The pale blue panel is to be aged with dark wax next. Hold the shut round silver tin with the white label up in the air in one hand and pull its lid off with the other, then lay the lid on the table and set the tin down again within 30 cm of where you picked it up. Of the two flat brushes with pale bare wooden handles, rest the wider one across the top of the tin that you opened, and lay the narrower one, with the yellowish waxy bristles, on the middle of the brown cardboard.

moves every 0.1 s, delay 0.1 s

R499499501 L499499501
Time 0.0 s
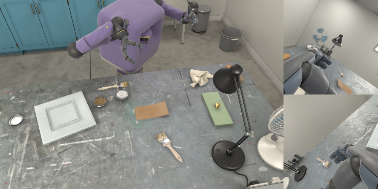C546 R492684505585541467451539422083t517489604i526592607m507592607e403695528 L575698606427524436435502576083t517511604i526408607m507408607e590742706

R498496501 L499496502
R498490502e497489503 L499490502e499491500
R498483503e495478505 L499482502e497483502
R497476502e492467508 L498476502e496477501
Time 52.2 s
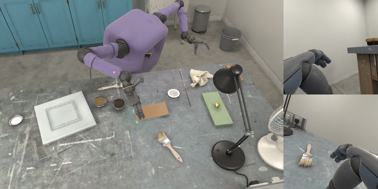C546 R496744456535592481506478403083t516486603i526595605m507595605e415703528 L625790656532564430412548504083t517515602i526404605m507404605e580734750

R505501495500505498500t500503501i500496501m500496501
R512504489500510495500t500509503
R518508483501514494500t501515504i500490502m500494501
R520508480501516493500t500504501i500497500
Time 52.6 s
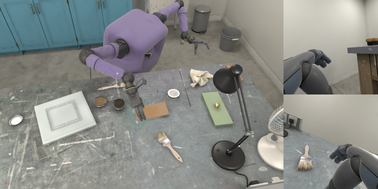C546 R500745453537590478496478403083t516491605i526591606m507591606e418704525 L625790656532564430412548504083t517515602i526404605m507404605e580734750

R521508480500517492500t500505500i500495500m500495500
R522508480500517492500i500495500m500495500
R522509480500517492500i500495500m500495500
R523510479500517492500t500513501i500491500m500495500
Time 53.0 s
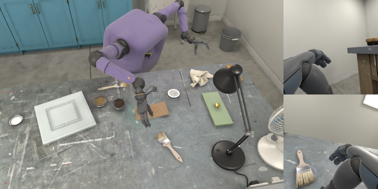C546 R509749444540587470472481406073t517497606i526586606m507586606e433703519 L625790656532564430412548504083t517515602i526404605m507404605e580734750

R522509479500517492500t502534498i500476498m500487500
R522509480500517492500t500499500i500499500m500499500
R522509480500516492500t500489499i500504500m500504500
R521508481500515493500
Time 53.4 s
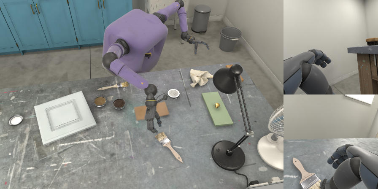C546 R520754433541581459444486418047t517513607i526575607m507575607e453703515 L625790656532564430412548504083t517515602i526404605m507404605e580734750

R519506483500514494500
R516505486500513494500e538520498
R512504489500510495500e531520498
R509504491500507497500e527517500
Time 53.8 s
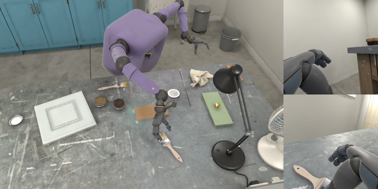C546 R528756427540578452429492430067t517499606i526582607m507582607e471709514 L626790656532564430412548504083t517515602i526404605m507404605e580734750

R504501495500504498500e517512501
R501500499
hold
hold
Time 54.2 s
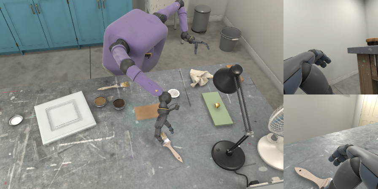C546 R530758424539577449424495435068t517498606i526582607m507582607e477713514 L625790656532564430413548504083t517515602i526404605m507404605e580734750

hold
hold
R499509502
R499519503
R498522502
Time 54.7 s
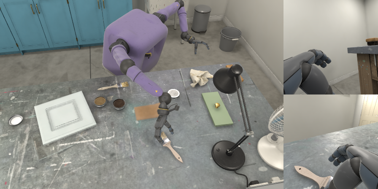C546 R531761424539577449425495435068t517498606i526582607m507582607e477714514 L625790656532564430412548504083t517515602i526404605m507404605e580734750

R498519502499501500500
R499515503
R500510502
R499505501
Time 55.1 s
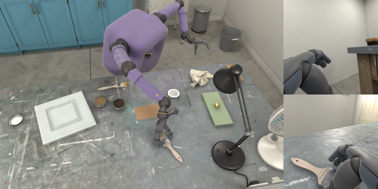C546 R531769425538576448424494435068t517498606i526582607m507582607e478717513 L626790656532564430412548504083t517515602i526404605m507404605e580734750

hold
hold
Rt500512500i500488500m500488500
hold
Rt500511500i500488500m500488500
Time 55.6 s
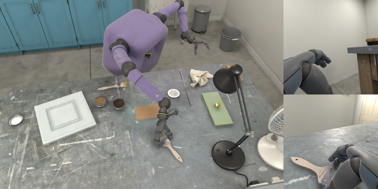C546 R530770424538576448424494435059t517503606i526578607m507578607e479718513 L625790656532564430412548504083t517515602i526404605m507404605e580734750

Rt500501500i500499500m500499500
Rt500504500i500497500m500499500
Rt500510499i500494499m500498499
Rt500512499i500492499m500496499
Rt500512499i500490499m500494500
R499500502i500489499m500493500
